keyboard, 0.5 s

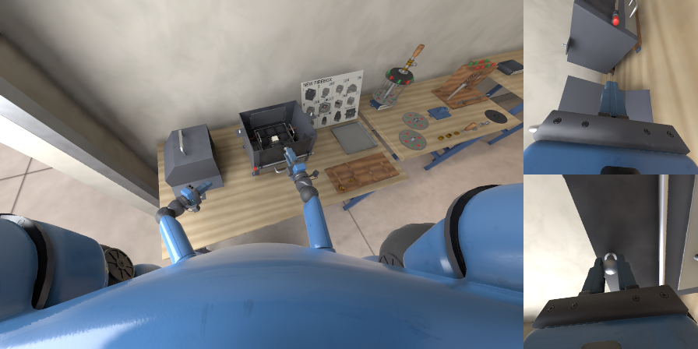R 126 678 484, -32 0 95, -8 100 -3, 25. L -254 754 358, 60 24 76, 5 94 -34, 0. Base. Camera 905, 0 88 48, 100 0 0

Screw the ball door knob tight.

R> z15
